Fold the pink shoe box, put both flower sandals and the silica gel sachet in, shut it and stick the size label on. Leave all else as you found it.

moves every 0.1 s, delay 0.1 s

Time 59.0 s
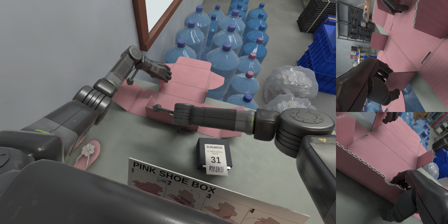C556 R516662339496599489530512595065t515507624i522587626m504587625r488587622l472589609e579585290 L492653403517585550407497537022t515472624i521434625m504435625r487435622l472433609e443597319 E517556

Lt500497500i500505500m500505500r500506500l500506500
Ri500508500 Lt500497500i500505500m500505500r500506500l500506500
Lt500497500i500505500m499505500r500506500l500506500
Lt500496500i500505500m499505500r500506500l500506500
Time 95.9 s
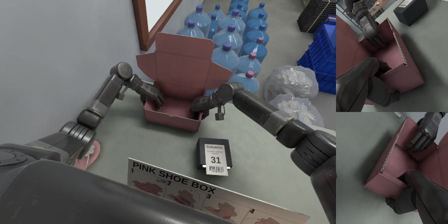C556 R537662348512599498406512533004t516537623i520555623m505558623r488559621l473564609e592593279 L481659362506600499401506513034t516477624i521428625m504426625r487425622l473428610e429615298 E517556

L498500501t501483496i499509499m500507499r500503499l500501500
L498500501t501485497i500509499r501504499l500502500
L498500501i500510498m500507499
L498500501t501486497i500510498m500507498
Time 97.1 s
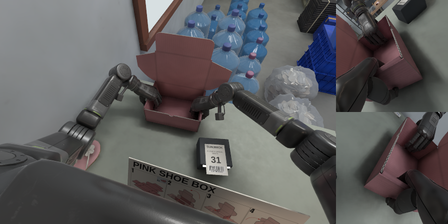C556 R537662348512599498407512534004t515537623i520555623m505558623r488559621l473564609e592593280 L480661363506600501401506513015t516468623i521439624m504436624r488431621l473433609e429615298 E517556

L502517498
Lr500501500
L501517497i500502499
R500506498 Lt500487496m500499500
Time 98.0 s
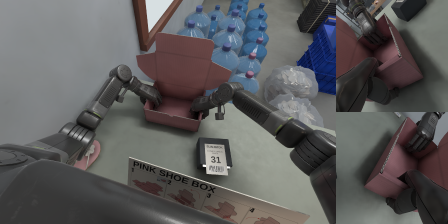C556 R537662349512599497407512534004t515537623i520555623m505558624r488559621l473564609e592593280 L480661364506600504401505514014t516468623i521441623m504438623r488433621l472435609e429615298 E517556

L500508497t502471488i499510497m500505499
L499506498t502471488i499509497r500503500l501501500
L499505498m501503499
L499504498i500508497r500503499
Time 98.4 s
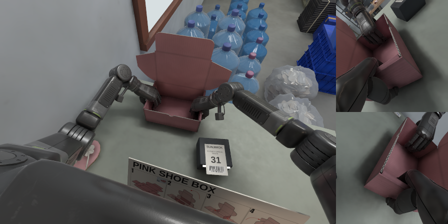C556 R537662348512599497407512533004t515537623i520555623m505558623r488559621l473564609e592593279 L479661364505600503401504514008t516466623i520445623m504442623r488436621l471436609e428615298 E517556

L498503499r500503499l501501500
L498503499t503470487i500511496m500505499
L498502499
L498502499i499512496l502501500
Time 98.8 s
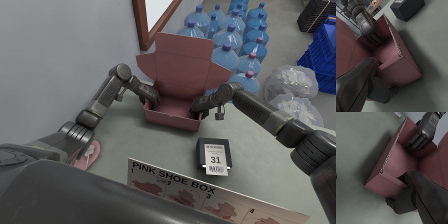C556 R537662348512599498406512533004t515537623i520555623m505558624r488559621l473564609e592593279 L479661363504600503401504515006t516465623i521445623m505442623r488439620l471438609e428615298 E517556

L498502499
Lt504471486i499512495l501501500
L498503499
L498504499
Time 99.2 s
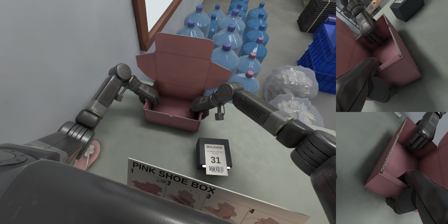C556 R537662348512599498406512533004t515537623i520555623m505558623r488559621l473564609e592593279 L478661363504600502401503515005t516464623i520446624m504443623r488439620l472439609e428615298 E517556

L499505499l501501500
L499506499
L499507499
L499509499l501501500
Rt506527487m499495498
L498509498
hold
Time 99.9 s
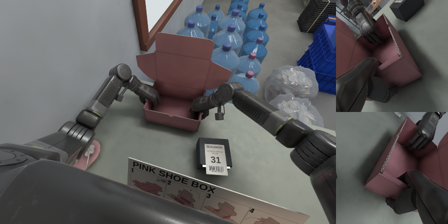C556 R537662348512599498407512533004t515537623i520555623m504558623r488559621l473564609e592593280 L479661364504600503401504515005t516464623i519446623m504444623r488439620l472440609e428615298 E517556

Ll501501500
L498510499t503472487i501510495m500503499
L498513499t503475489i501509496m500502499
L498517498t502477490i500506497r500500501
L498519498t501479492i499505498m500501500l501501500
L498522498t501480492
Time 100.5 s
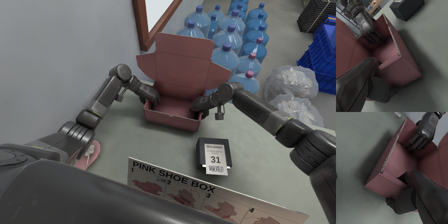C556 R537662349512599497407512533004t515537623i520555623m504558623r488559621l473564609e592593280 L479661364504600504401504515005t516465623i521446623m504444623r488439621l472441609e428615299 E517556

L498523498t501480493i500504499r500501500
Lt501481493l501501500
L497523497
L497523497t500481493
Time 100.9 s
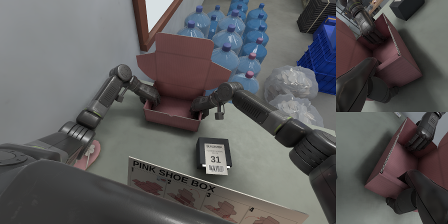C556 R537662349512599497407512533004t515537623i520555623m504558623r488559621l473564609e591593281 L479662365505600505401504515006t517465624i521446623m504444623r488440621l472441609e428615299 E517556

Ll501501500
Lt500482494i500503499
hold
Ll501502499
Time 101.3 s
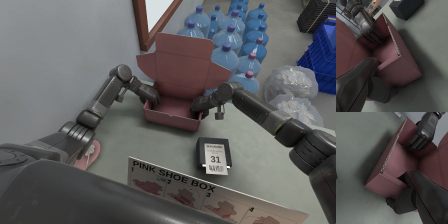C556 R537662349512599497407512533004t515538623i520555623m504558623r488559621l473564609e591593281 L479662365505600505401504515006t517466624i521446623m504444623r488440621l471441610e428615299 E517556

hold
hold
Ll501501500
hold
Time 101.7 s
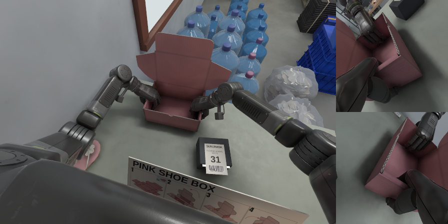C556 R537662349512599497407512533004t515537623i520555623m504558623r488559621l473564609e591593281 L479662365505600505401504515006t516466624i521447623m504444623r488440621l471442609e428615299 E517556

hold
Rt503514495i500492497m500497499r500498499 L497519497494498502500
R500504498t499500500i500499500m500499500r500499500 L498517497494498505500
R500502498t500499500i500501500m500501500r500501500l500501500 L499514497495498507500e508501501
R500501499t500499500i500501500m500502500r500502500l500502500 L500511497495498509500m500501500e508501502
